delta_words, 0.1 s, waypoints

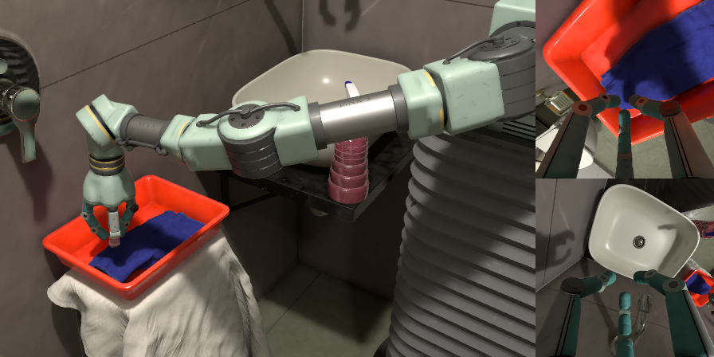R 156 315 1467, 0 100 0, -61 0 -79, 30, tips 0 -23 147, 20 12 147, -20 12 147. L -297 703 906, -9 100 1, 65 5 76, 16, tips 0 16 146, 13 -8 146, -14 -8 146. Camera 1482, 0 54 84, 100 1 0

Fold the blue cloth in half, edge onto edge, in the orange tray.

R right 0 tipaway 0 close 1t500500500i500500501m500500501 L left 5 near 11 ccw 4 tipleft 1 close 1t500500500i500500500m500500500
